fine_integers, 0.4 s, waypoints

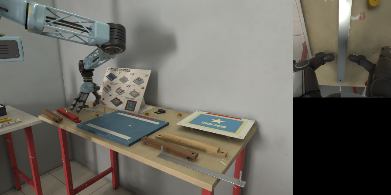R 525 445 25, 0 -1 -100, -92 -38 0, 38, tips 0 -34 158, 30 120 161, 0 27 160, -30 125 156. Camera 168 -948 433, 48 84 -25, 86 -50 -2
52469,44487,2505,26034,-17430,79,3758,0,-3368,15817,3034,11963,16141,0,2720,15986,-3034,12507,15630

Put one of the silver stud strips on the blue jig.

52471,44484,1905,26068,-17577,103,3416,0,-2968,15817,3034,12234,15865,0,2691,16035,-3034,12463,15688
